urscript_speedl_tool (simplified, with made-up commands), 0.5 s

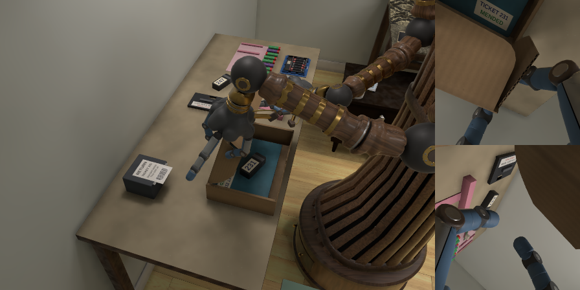R 183 800 1065, -69 40 60, -18 -90 40, 34, tips 0 -28 179, 146 0 158, 0 25 177, -144 0 159. L 3 715 701, -22 97 14, 78 26 -57, 34, tips 0 26 179, 139 7 163, 0 -27 178, -146 0 157. Base. Camera 1776, -1 71 71, 100 1 0

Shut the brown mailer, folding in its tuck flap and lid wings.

right: speedl(in_tool([-0.160, 0.098, 0.120, 0.30, 0.40, -0.50]), a=5)
right: rq_move(203)
right: set_thumb([0.000, 0.000, 0.000])
right: set_index([0.000, 0.000, 0.000])
right: set_middle([0.000, 0.000, 0.000])
right: set_ring([0.000, 0.000, 0.000])
left: speedl(in_tool([0.008, 0.002, 0.000, 0.01, 0.00, -0.05]), a=5)
left: rq_move(206)
left: set_thumb([0.000, 0.000, 0.000])
left: set_index([0.014, -0.006, -0.012])
left: set_middle([0.000, 0.000, 0.000])
left: set_ring([0.000, 0.000, 0.000])
set_base([0.000, 0.000, 0.000])
